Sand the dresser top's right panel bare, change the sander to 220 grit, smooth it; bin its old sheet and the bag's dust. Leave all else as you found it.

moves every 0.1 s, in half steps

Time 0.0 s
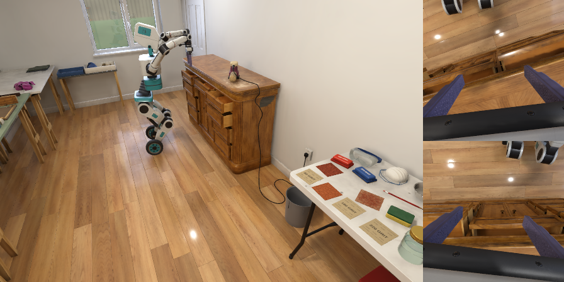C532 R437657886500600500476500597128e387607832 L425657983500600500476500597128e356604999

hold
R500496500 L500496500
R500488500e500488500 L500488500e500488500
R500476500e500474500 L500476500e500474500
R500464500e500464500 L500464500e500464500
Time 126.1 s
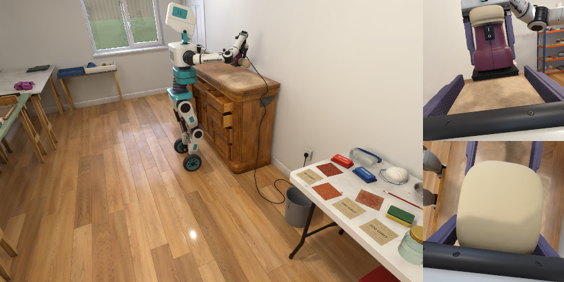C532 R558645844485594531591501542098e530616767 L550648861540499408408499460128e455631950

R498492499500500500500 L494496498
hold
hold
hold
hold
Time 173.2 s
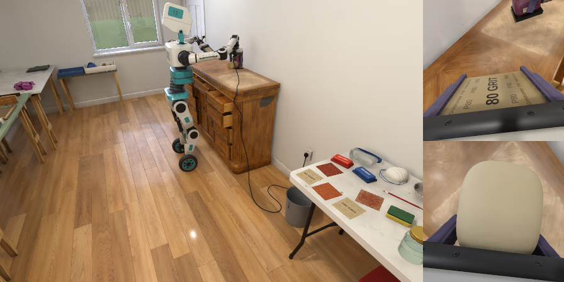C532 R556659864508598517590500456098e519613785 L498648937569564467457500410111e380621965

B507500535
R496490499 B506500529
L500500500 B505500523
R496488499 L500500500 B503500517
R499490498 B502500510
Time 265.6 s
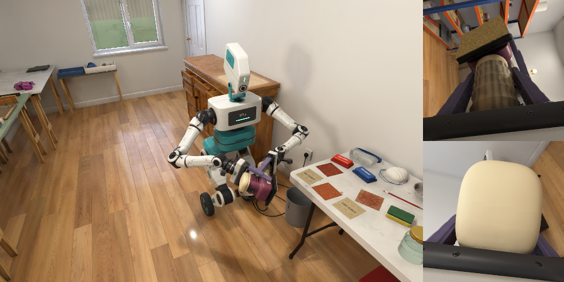C532 R560703463582528449471596506098e443707534 L553702481443498418500400503078e639704594

hold
hold
hold
L499498502500500500462
hold
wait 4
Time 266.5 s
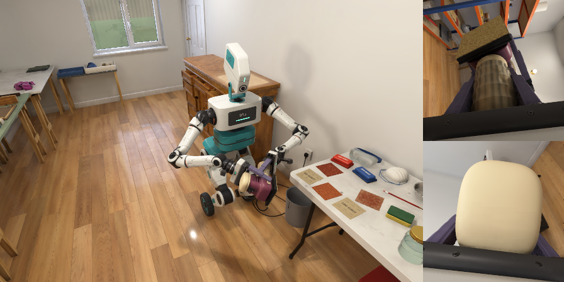C532 R560703463582528449471596506098e443707534 L553702481443498418500400503059e640704594

hold
hold
hold
hold
hold
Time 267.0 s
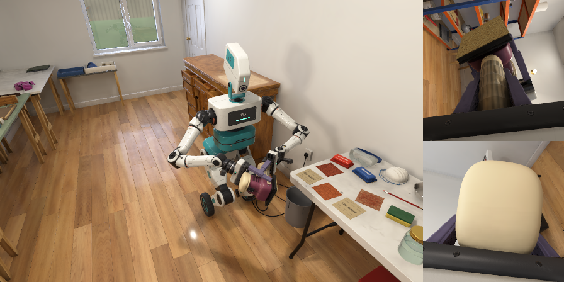C532 R560703463582528449471596506098e443707534 L553702481443498418500400503043e640703594

L500498500
hold
R499494502
hold
hold
L499498502
hold
L498498501
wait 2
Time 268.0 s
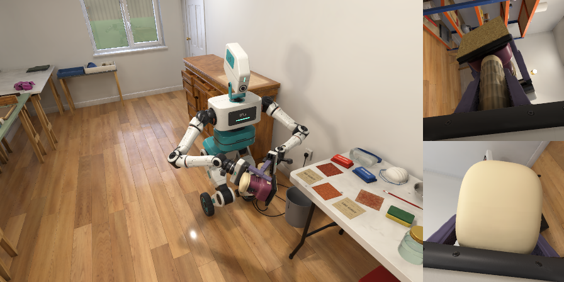C532 R560703463582528449471596506098e443707534 L553702481443498418500400503042e640704594

hold
L499498504499500502514
L500498506
L500498508
L500498508
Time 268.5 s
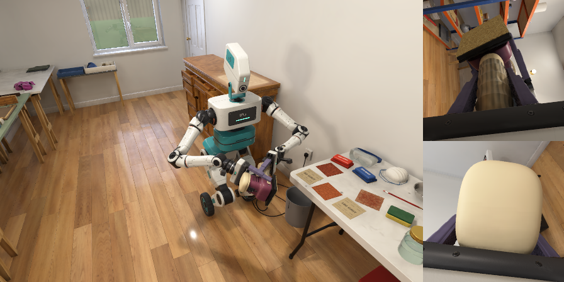C532 R560703463582528449471596506098e443707534 L553702482443497418501400503056e640704595

L502498507
hold
L500498506
L500498506
L500498508
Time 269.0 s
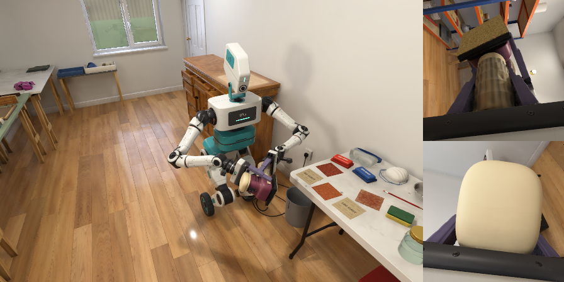C532 R560703464582528449471596506098e443707534 L553702483444498417501400503057e640704596

L499498510500500500504
L501498513
L502498515
L501498519
L504498518
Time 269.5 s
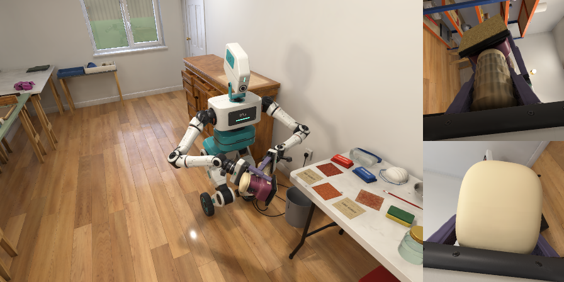C532 R560703463582528449471596506098e443707534 L554702486444498417501400502061e642704597

L502498517
L502498517
L501498519
L501498519
L500498515
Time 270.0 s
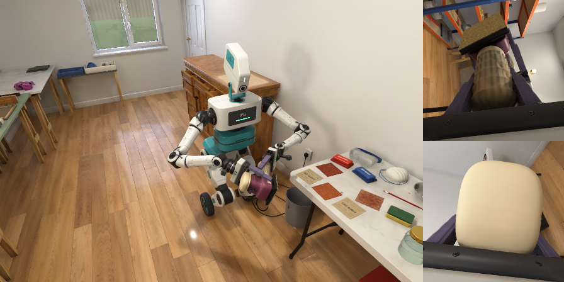C532 R560703464582528450471596506098e443707534 L554702489444498417501400502062e644704600

L499498510498502499500
hold
hold
hold
L499498502
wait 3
L499498502
